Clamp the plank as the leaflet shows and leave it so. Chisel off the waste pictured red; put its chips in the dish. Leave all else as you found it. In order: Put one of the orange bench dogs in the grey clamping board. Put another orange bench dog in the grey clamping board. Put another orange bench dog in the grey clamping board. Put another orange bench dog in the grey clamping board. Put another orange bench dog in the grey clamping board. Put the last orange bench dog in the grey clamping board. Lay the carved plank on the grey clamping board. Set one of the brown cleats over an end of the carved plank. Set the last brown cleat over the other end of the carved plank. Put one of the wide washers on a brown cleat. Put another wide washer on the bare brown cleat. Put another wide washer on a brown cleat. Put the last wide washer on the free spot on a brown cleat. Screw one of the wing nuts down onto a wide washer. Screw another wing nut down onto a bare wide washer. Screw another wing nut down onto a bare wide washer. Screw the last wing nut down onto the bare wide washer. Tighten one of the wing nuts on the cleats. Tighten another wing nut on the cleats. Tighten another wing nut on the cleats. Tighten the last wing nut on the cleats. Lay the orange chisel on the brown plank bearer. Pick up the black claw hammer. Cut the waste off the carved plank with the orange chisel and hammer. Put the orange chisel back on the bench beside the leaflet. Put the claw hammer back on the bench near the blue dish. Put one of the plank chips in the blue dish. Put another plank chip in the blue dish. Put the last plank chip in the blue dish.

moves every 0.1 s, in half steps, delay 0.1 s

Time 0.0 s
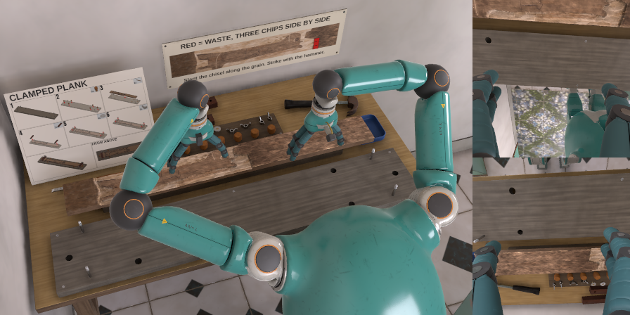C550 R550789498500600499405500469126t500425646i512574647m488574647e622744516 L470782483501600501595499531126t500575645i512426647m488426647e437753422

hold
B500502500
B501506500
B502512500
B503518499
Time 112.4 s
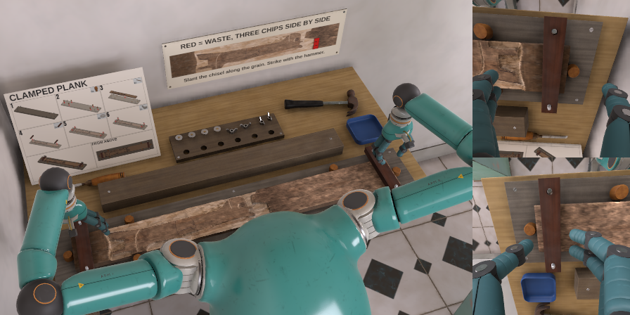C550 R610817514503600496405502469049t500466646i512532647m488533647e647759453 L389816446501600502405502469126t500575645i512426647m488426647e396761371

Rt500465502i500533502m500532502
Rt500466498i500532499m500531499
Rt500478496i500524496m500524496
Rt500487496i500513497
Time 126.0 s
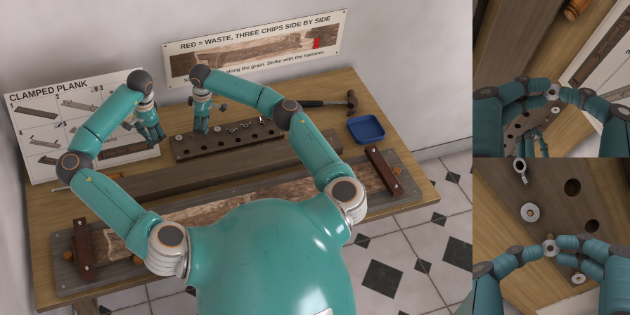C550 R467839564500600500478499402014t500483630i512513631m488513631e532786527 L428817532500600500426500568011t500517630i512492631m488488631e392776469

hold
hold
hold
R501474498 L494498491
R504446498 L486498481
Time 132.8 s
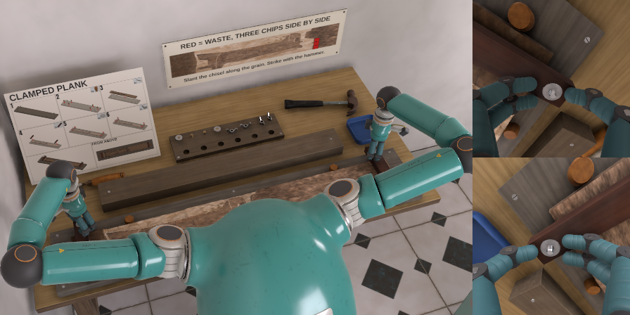C550 R604836534500600500476500403029t500475630i512521631m488521631e639762470 L383835466500600500426500568031t500525629i512475630m488477630e382763393

Rt500498499 Lt500501500i500500501m500501500
Rt500499499 Lt500497500i500501500
Rt500503500 Lt500495499i500503499m500502499
Rt500503500
R500496500 L500498500
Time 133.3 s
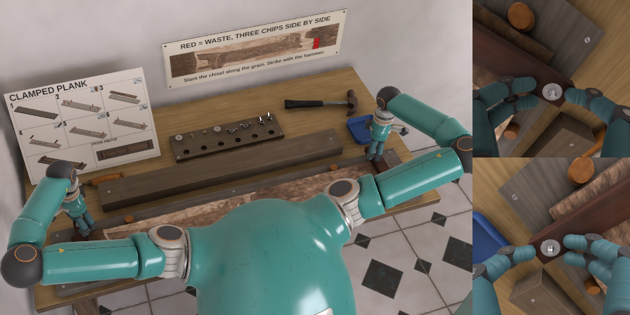C550 R604836534500600500476500403030t500475630i512522631m488522631e639762470 L383835466500600500426500568027t500522629i512476630m488478630e382763393

R500474500 L500478500i500501500m500501500
R497448501t500498500i500504500m500503500 L501452503t500499500
R483426503 L509430511t500501500m500499500
R464416510500496500500 L521422522t500504501i500498501m500497501
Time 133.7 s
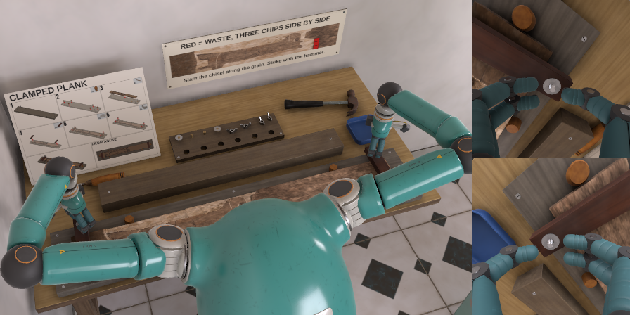C550 R604828535500600500476500403031t500475630i512523631m488523631e639762469 L383828466500600500426500568024t500520628i512478630m488479629e382763392

R434438518500490500500t500499500 L542440545500498500500t500506501m500496501
R408468525500488500500 L558466564500496500500i500498501
R395488530498486499500 L569486573500494500500
R392496531499486502500 L574496577i500499500
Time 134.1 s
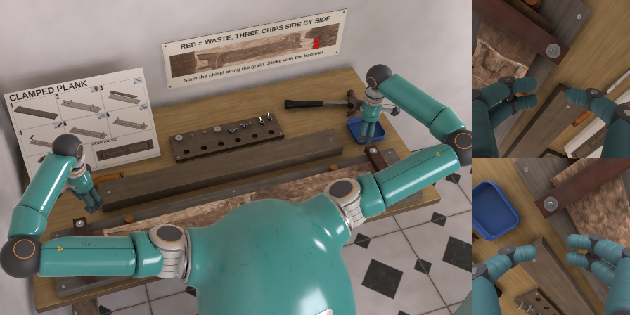C550 R588816539500600500483500401034t500474629i512525631m488525631e636766485 L393816477500600500425500566032t500525629i512476630m488476630e377766407

R392500531499486502500 L574502577500496500500e485526608
R393502529500486500500e444524597 L572502576501494498500
R393502529500486500500 L571500573501494498500
R392500528500486500500 L573502574500496500500
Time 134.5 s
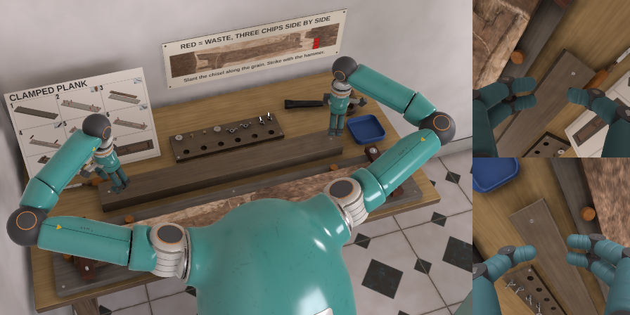C550 R565816545500600500494500400034t500474630i512525631m488525631e624771506 L409816493500600500422500563034t500526629i512475630m488476630e375772431

R393500529502486501500 L572500576500496500500
R393500529502486501500 L572500576503496499500
R393500529500486500500 L573502574503496499500e540506597
R394502527500486500500e407504555 L571502573500496500500e546502589
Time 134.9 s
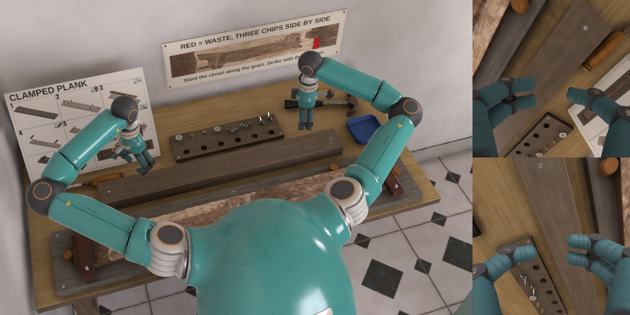C550 R541816551500600499505499400034t500474630i512525631m488525631e605776523 L425816510500600500421500561034t500526629i512475630m488476630e382775454

R394502527502486501500 L571500573500496500500
R394500527502486501500 L572500576503494499500
R394500527502486501500 L572500576
R393500529502486501500 L569500576501496498500
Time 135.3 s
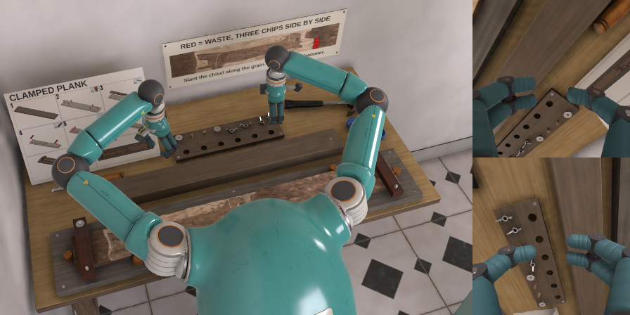C550 R518817557500600499515499401034t500474630i512525631m488525631e583776531 L441816526500600500418500558034t500526629i512475630m488476630e395775473

R394500527502486501500 L556500581500496500500
R396504529500486500500e389492507 L536504590502494501500
R399520528502486501500 L509516590
R405538525502488501500 L486534585503498499500
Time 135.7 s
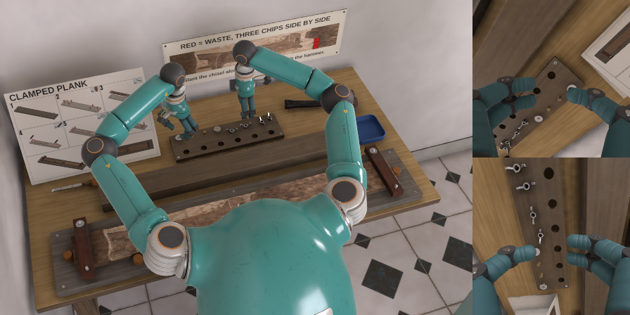C550 R495817563500600499526499403034t500474630i512525631m488525631e558776533 L451817544500600499416500555034t500526629i512475630m488476630e411776486

R423562520 L480560569503498499500
R443576517502498501500 L483576546
R465570512 L490568529
R478552507 L493548517
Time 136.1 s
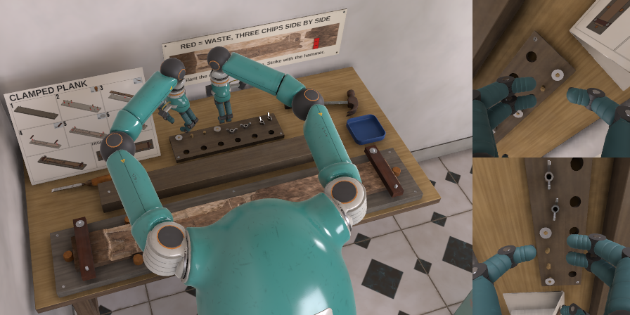C550 R480831567500600499530499405034t500474630i512525631m488525631e544783531 L448830557500600500416500554034t500526629i512475630m488476630e417783490

R491526503 L497526508
R497510501 L498508503500500500500
hold
L500500500
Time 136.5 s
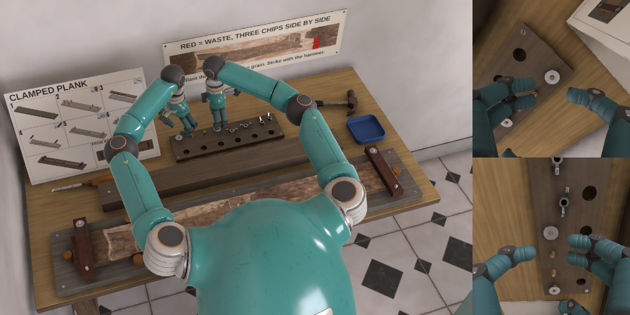C550 R478836568500600500530500405034t500474630i512525631m488525631e543785531 L447835559500600500416500554034t500526629i512475630m488476630e417784491

R502502501 L500504500
R503516499 L500518500
R503532499 L500532500
R502538501 L500540500
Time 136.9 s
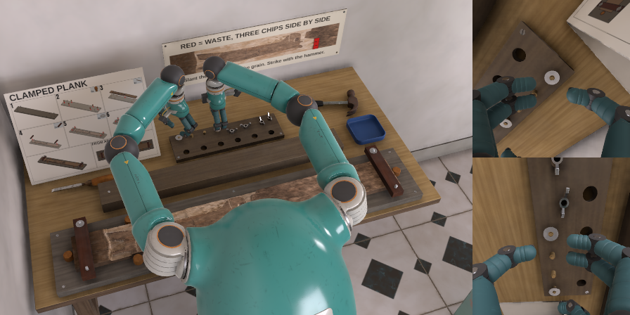C550 R478839567500600500530500405034t500474630i512525631m488525631e543787531 L447837559500600500416500554034t500526629i512475630m488476630e417786491

R502538501 L500538500
R500532500 L501532498
R500522500 L501524498
R500512500e503498499 L500514500
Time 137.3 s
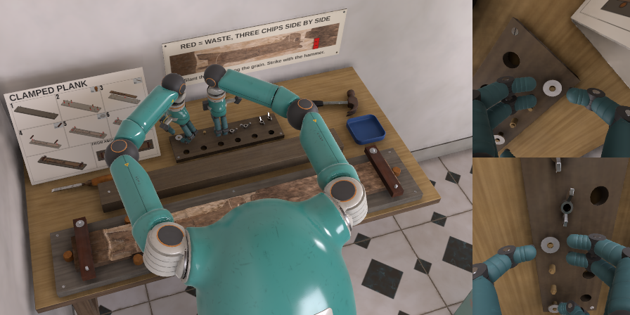C550 R478846568500600499530500405034t500474630i512525631m488525631e544791531 L448845559500600500416500554034t500526629i512475630m488476630e417790491

hold
hold
hold
Rt500505500i500495500m500495500 Lt500495500i500504500m500504500
Rt500506500 Lt500494500i500505500m500505500
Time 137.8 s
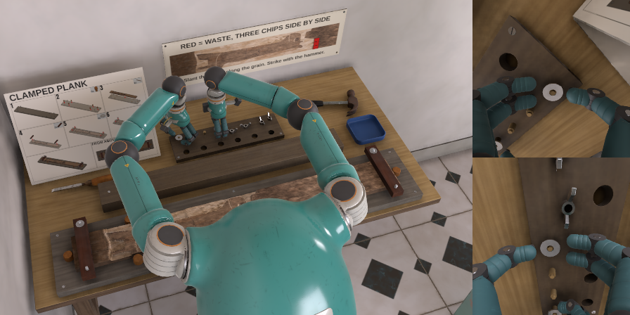C550 R479847568500600500530500405034t500474630i512525631m488525631e544790531 L447846559500600500416500554034t500526629i512475630m488476630e417790491

Ri500495500m500495500 Li500505500
Rt500503500i500494500m500494500 Lt500497500i500505500m500505500
Ri500495500m500495500 Lt500498500i500505500m500505500
Rt500502500i500494500m500495500 Lt500498500i500505500m500505500
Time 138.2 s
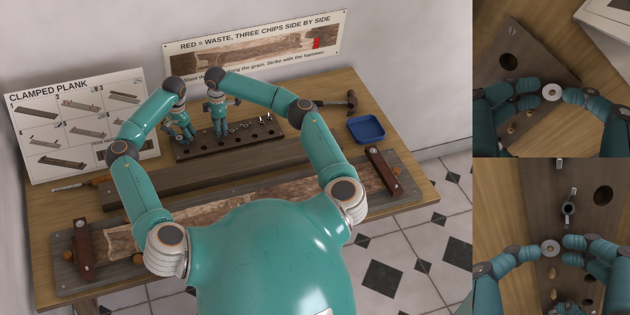C550 R479847568500600500530500405022t500480630i512519631m488518631e544790531 L448846559500600500416500554022t500520629i512481630m488481630e417790491

Rt500503500i500494500m500494500 Lt500497500i500505500m500505500
Rt500504500i500494500m500495500 Lt500497500i500505500m500505500
Rt500504500i500494500m500494500 Lt500502500i500505500m500505500
Rt500501499i500499499m500499499 Li500505500m500499500
